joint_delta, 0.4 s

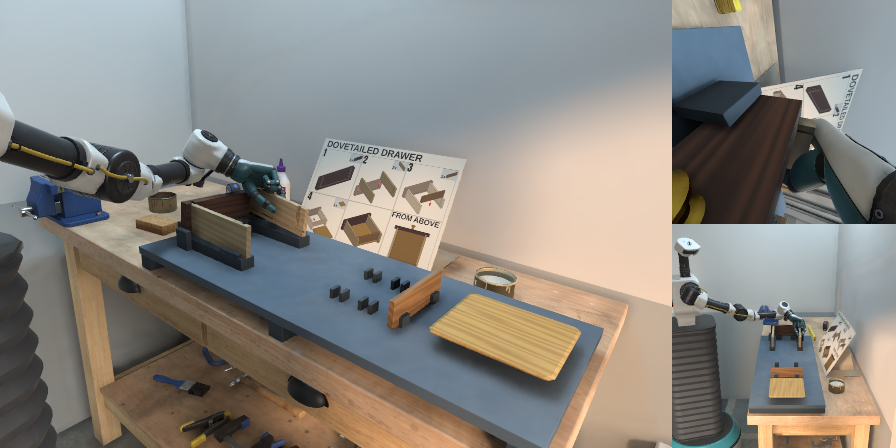R joints 58 -11 27 -64 -71 21, 672 -258 126, -20 -73 -66, 96 -26 -1, 7, tips 12 35 124, 23 57 126, 5 57 126, -10 43 56, -22 41 51. Torso joints 405. Base. Camera -281 -792 462, 88 34 -32, 38 -93 4

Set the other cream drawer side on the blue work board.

R489501513513513490493t505517494i498490496m500492496r500500500l500500500 B500500500
